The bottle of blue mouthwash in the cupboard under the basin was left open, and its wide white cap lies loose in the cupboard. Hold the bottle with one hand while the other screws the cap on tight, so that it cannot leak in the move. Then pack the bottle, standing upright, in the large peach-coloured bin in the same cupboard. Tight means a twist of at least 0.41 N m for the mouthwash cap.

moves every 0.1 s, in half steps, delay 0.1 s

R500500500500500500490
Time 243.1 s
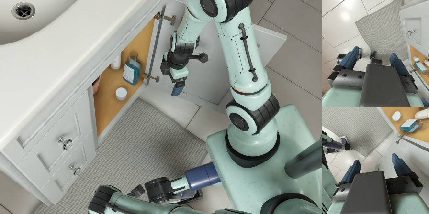C564 R541750394500600500465500594094e548620373 L494745279500600500465500594094e548639259

R494516504506498498500
R482542509514496493492
R469556518518504495500
R459548528520518503500
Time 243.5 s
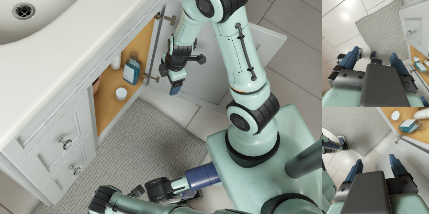C564 R539755395503600506464496593080e543624375 L494745279500600500465500594094e548639259

R456528536515532513500
R458512538511540521500
R460502540509542522500
R462496540507544524500
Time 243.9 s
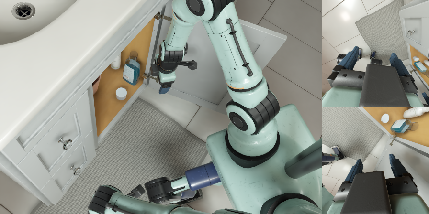C564 R532759401496599513484486598080e544628381 L494745279500600500465500594094e548639259

R462494538507542524500
R464494538505542524500
R464494538507542524500
R464494538507542524500
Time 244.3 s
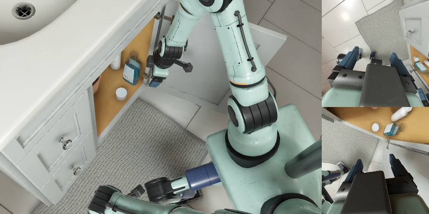C564 R526758407486597519511482598080e549628387 L494745279500600500465500594094e548639259

R464496538507542526500
R466496538507542526500
R468500536507540526500
R470502535509540524500
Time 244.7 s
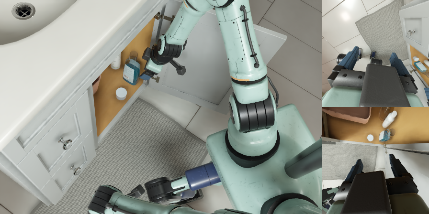C564 R521758414478594527537482591080e554631393 L494745279500600500465500594094e548639259

R470506531511540525500
R472510531513540525500e518540545
R475516527515540525500
R479522525517538525496
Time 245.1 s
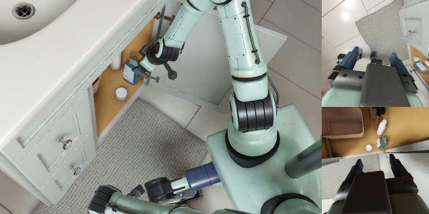C564 R516759418473589537556483581080e556635397 L494745279500600500465500594094e548639259

R483528519519536525500
R487536513523534525497
R492544508527534523500
R496552502531532522497
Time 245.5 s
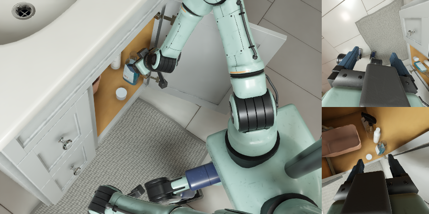C564 R513765422471578555576484563073e556651408 L494745279500600500465500594094e548639258

R500560496533530520500e464646538
R505564490535528520497e461658526
R505566490535528520500e459660512
R506564492535530520497e460656496
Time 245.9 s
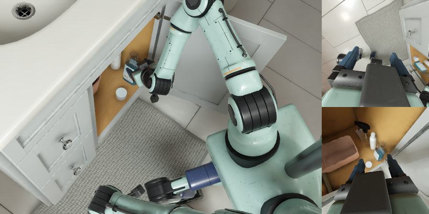C564 R514774421473565571586484548067e551668413 L494745279500600500465500594094e548639259

R504558500533532518500e467640486
R502552508529534518497
R497542520523538517500
R492530534517540519497
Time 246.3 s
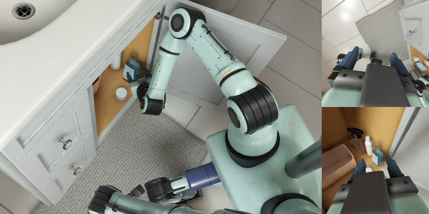C564 R514784422483547587596487526061e545697411 L494745279500600500465500594094e548639259

R488522543511542519500
R485514549507542516500
R486510547503538514500
R488508539503532512500
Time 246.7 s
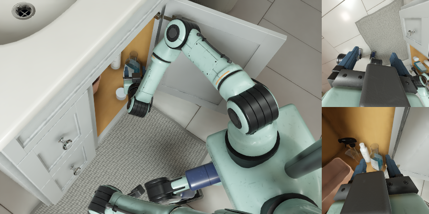C564 R512787429500541591600496502058e543704409 L494745279500600500465500594094e548639258

R493506526501522510500e502518496
R495504514e504512498
hold
hold
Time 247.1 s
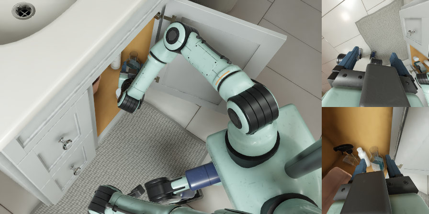C564 R511788433507541591600500492058e544706408 L494745279500600500465500594094e548638259

hold
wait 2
R499510518500500500496
R498520536
R499530554500500500496
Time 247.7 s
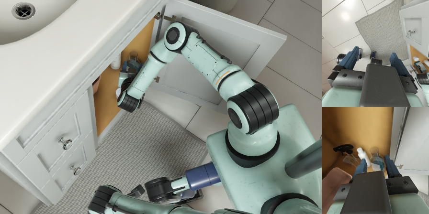C564 R510789435507541591600500492054e544706408 L494745279500600500465500594094e548639259

R499532562
R501532564500500498496
R501530562
R503526554e514518501
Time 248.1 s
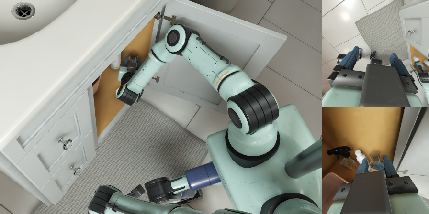C564 R510794445508540591600500492046e545709408 L494745279500600500465500594094e548638259

R502520544
R503512528
hold
hold
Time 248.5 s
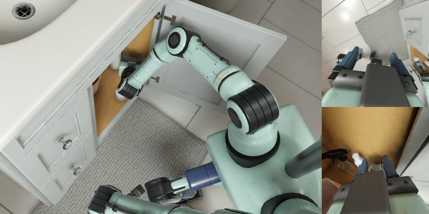C564 R511797451508540591600499492046e547711408 L494745279500600500465500594094e548638259

R500500500500500502496
R500500500
R500500500500500500496
R500500500500500500496
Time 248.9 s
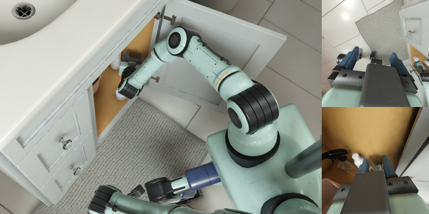C564 R511797451508541591600500492040e547711408 L494745279500600500465500594094e548638259

R500500500500500500496
R500500500500500500496
R500500500500500500496
hold
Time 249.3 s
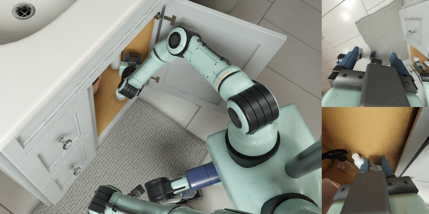C564 R511797451508541591600500492035e547711408 L494745279500600500465500594094e548638259

hold
R500500500500500500496
hold
hold
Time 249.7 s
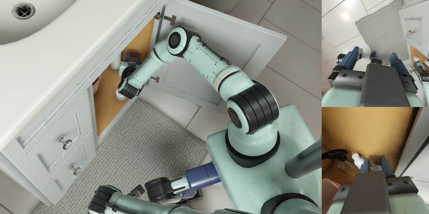C564 R511797451508541591600500492035e547711408 L494745279500600500465500594094e548638259

R496482496500498500500 L500500500500504504500
R492464492500494500500 L500500500502508508500
R485448487500488500500 L500500500501512512500
R481444483500480500500 L500498500501516516500
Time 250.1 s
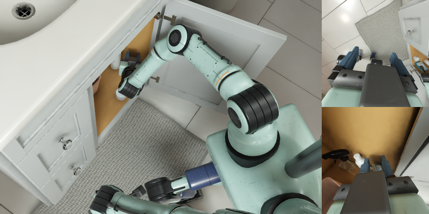C564 R510793450505541591600500495035e547707409 L494745279496600501468498595094e549637258

R471442478502470500500 L500498502501520518500
R467440474502460500500e507434518 L500498502503522522500
R463436470502456500500e513432519 L500498500503522522500
R464436466500452500500 L500498500503522522500
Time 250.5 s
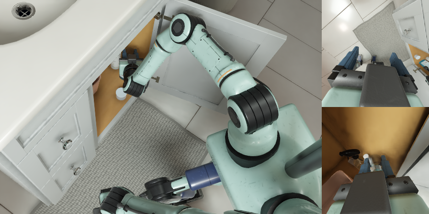C564 R505784446487541590599500515035e548696412 L494745280485599503480494598094e552634257

R464436464500452500500 L498496502503522522500
R464438460502452500500 L500498502503522522500
R466444454502452500500 L500498502503522524500
R469448448502452500500 L500498502503522524500
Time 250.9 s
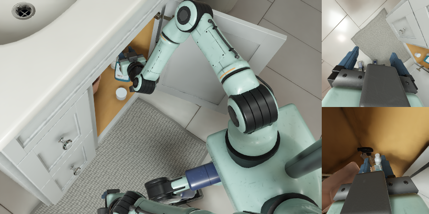C564 R499773439462541583591500541035e549684414 L494744280473596507494491599094e554631257

R475454443500452498500e510444501 L500498502501522524500
R477458439500452500500 L500496502501522522500
R479462433500450500500 L500496502501524522500
R482464431502450500500 L500496502503524522500
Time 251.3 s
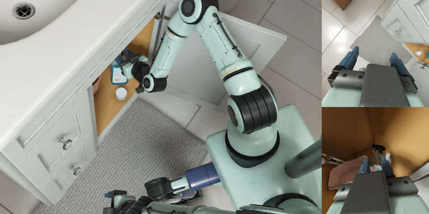C564 R495767431443541571578500562035e550677414 L494744280463592511506490599094e556629259

R484468427502450500500 L500498502503522522500
R486470423502452500500 L502498504503522522500
R488474421500452500500 L500496504503522522500
R488474417500452500500e508472496 L502496504503522524500
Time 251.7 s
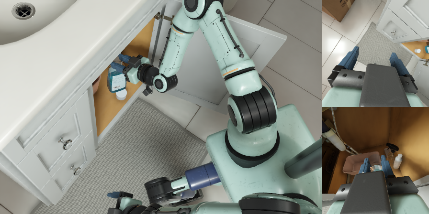C564 R492761417424541550555500584035e551669413 L494743281452586519522491597094e558627265

R490476417500452500500 L502496504503522522500
R492476415502452500500 L502496504503522522500
R494478416502450500500 L502496506505524522500
R494476416502450500500 L502498506505524522500
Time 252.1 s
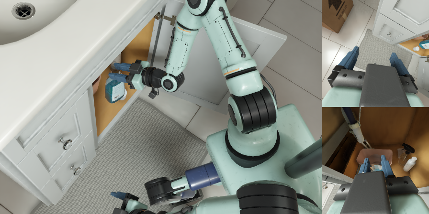C564 R491758403413541527530500595035e552664412 L494743282445579527535493593094e557628268

R494476414500450500500 L502498508507524522500
R495474412500452500500 L504498508507522522500
R497474408500452500500 L504498508507522520500
R497474408500452502500 L503498510507524520500e480520497
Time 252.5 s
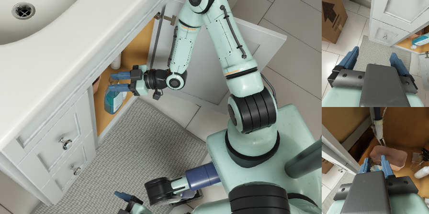C564 R490754388409541502502500600035e551659410 L495742283439570538548495587094e555631268

R497472404500452502500 L503498512509524520500
R497470400500450500500 L503500514509524520500
R499466396502450500500e489466477 L503500514511524519500
R499464394502450500500e485466473 L505500516511524517500
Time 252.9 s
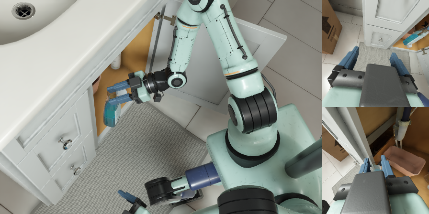C564 R489749372412541476474500597035e549653407 L495742285438561549560497580094e551635266

R502462390500452502500 L505500516513524517500
R500458382500452502500 L505500518515524515500
R501454374500452502500 L505502518515524515500
R503450368500452500500 L505502520515526515500
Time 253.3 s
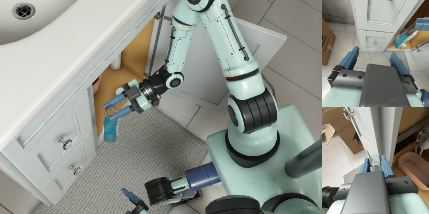C564 R490743353422541453448500586035e546647401 L496742288441551562571497570094e547640263

R503446364500454500500 L507502522515526515500
R503444364500458500500 L505502520515526515500
R503442364500460502500 L507502518515524513500
R505444366500462502500e479464447 L507502518515524513500
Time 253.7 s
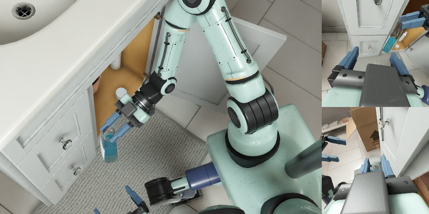C564 R490734330436541435429500570035e540640392 L497743292447540574581498559094e543646260

R505446370500464502500 L505502518513522513500
R504448378500466500500 L505502516511518511500
R505456398500470500500 L503500512510514509500
R504466424500478500500 L504500508508510506500
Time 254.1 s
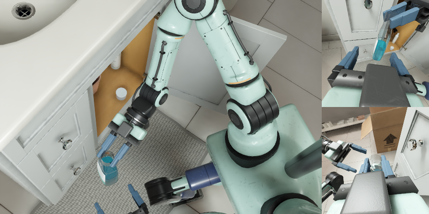C564 R491725310451541423416500554035e538634383 L498743294453532583587499549094e541652258

R502480456
R499490480498494502500 L502500502502504502500
hold
R500498500
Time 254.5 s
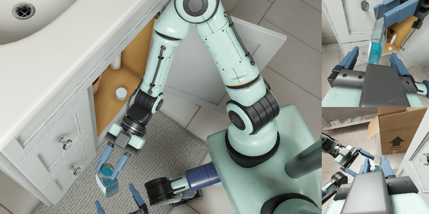C564 R491723304455541420413500549035e537634381 L498743295456529585589500546094e540654258

R500498502500500500500
hold
hold
hold
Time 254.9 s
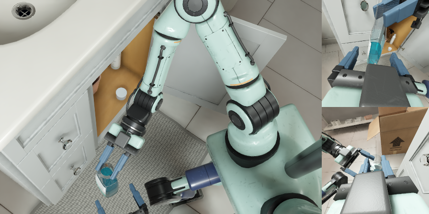C564 R491723304455541420413500549035e537633381 L498743295456529585589500546094e540654258

L491506518500500500494e497506518
L480514537e494514530
L473520557500500500493
L469522562
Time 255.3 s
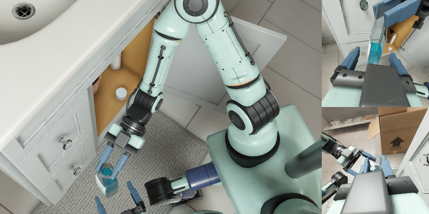C564 R491723304455541421413500549035e537633381 L496745300456529585589500546081e539655261

L469522564500500500493
L469520562
L473518555500500500497
L480514541
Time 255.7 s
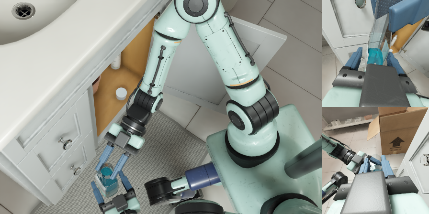C564 R491723304455541421413500549035e537633381 L490748310456529585589500546071e538659266

L489510525
hold
hold
L500500500500498500494
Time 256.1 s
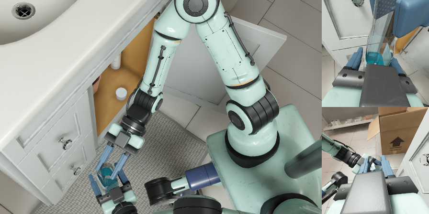C564 R491723304455541421413500549035e537633381 L489749313456529585589500546071e538661268

hold
L500500500500500500494
hold
L500500500500500500494
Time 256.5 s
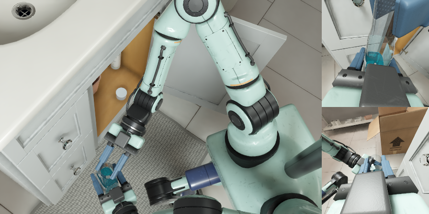C564 R491723304455541421413500549035e537633381 L489749313456529585589500546059e538661268

hold
L500500500500500500494
hold
hold
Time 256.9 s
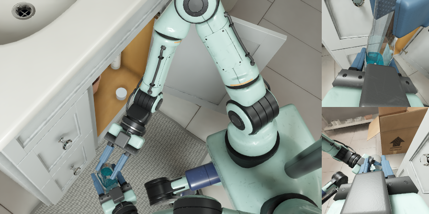C564 R491723304455541420413500549034e537633381 L489749313455529585588500547055e538661268

hold
R500500498500500500523 L500500500500500500494
hold
L500500500500500500504
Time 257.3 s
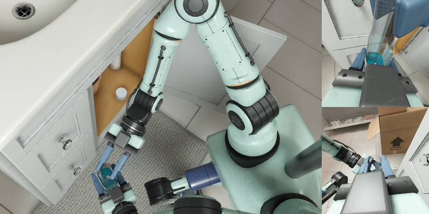C564 R491723304455541420413500549058e537633381 L489749313456529585589500546054e538661268

hold
R504490506504502498500
R507468516512508493500
R512458543521508487504
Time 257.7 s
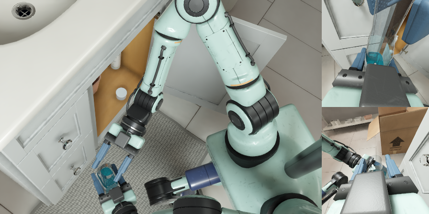C564 R491722304455542421413500550058e537633381 L489749313456529585589500546054e538661268

R518464577523506483500
R522488607519500481500
R523512627513494483500 L500498500
R525534633509494484505
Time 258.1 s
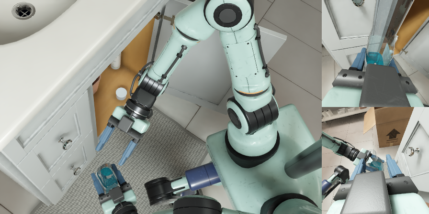C564 R494717320458556428414502552062e549616364 L489749313456529585589500546054e538661268

R529550636509496488500
R535562630510504493500 L502498500500504500500
R542570624512510495500e504534576 L504498502500510500500
R546578619516518499500 L504500502500520500500
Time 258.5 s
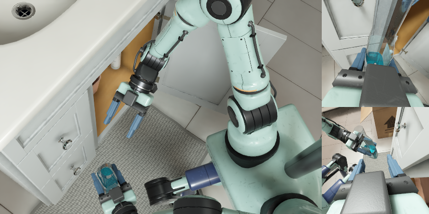C564 R499725339461561431414504551067e548619371 L489749313456529585589500546054e538661268

R550584613518524501500 L508500502500528500500e496514502
R553590607522530503500 L508500500500532500500e494520502
R555594603522532501500 L508498500500534500500
R549602599522532499500 L508498502500534500500
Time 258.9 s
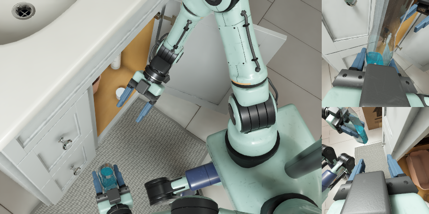C564 R508741360451568446424497565067e551628388 L490749314472529592596500529054e537664268

R543610592520532497500 L508500502500532500500
R536618586520530495500 L508498502500530500500
R528624580518530491500 L508500500500524500500
R522630571517528487500 L504498498500518500500
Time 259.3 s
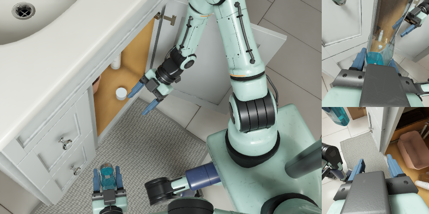C564 R514757373444573461435491575067e554638400 L491749314487529595599500514054e536667268

R517634565515528485500 L502500498
R513638559515526483500
R509640555513526483500
R505640550513524481500
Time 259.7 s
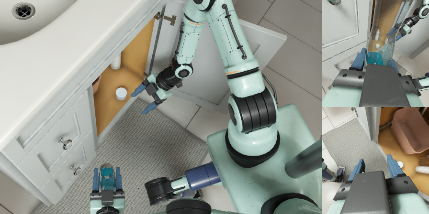C564 R516782385446581477448489585067e552661411 L492749314493529595600500508054e535669267

R504642548511524481500
R502640548511524481500
R502642546511524481500e464618492 Le500500500
R500640548511524481500
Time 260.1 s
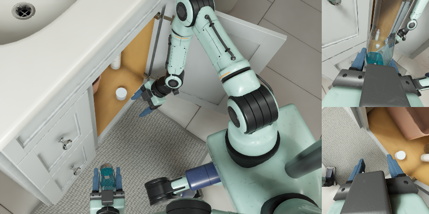C564 R517806393453588489459489590067e546681412 L492749314493529595600500508054e535669267

R500640548511524479500
R493632558511522475500
R483622567512516471500
R466594580510504466500
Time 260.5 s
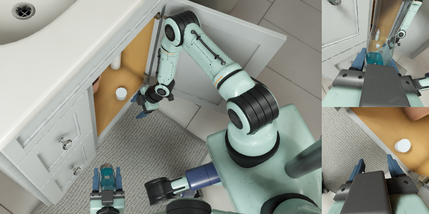C564 R516826401463593499468489594067e542695409 L492749314493529595600500508054e535669267

R451552590508492462500
R439508593504482460500
R433474593502474460500
R442462583502474464500
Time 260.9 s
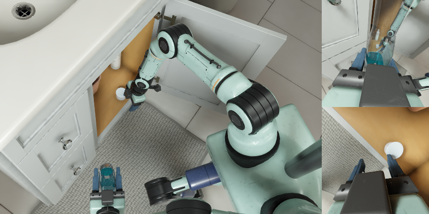C564 R507834416485599501460493591067e539706405 L492749314493529595600500508054e535669267

R452462570502478470500
R470474546499484478500
R483486523
hold
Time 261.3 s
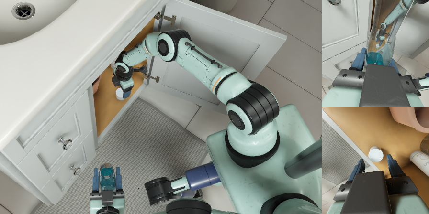C564 R500829426500600500449500586067e538710403 L492749314493529595600500508054e535669267

hold
hold
hold
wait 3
L500498500
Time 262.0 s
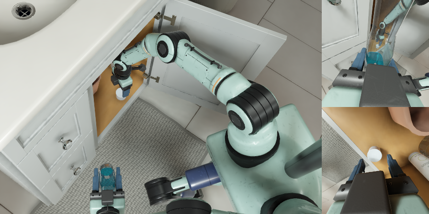C564 R500829426500600500449500586067e538710403 L492749314493529595600500508054e535669267

L500496500
hold
hold
hold
R502526498500500500495
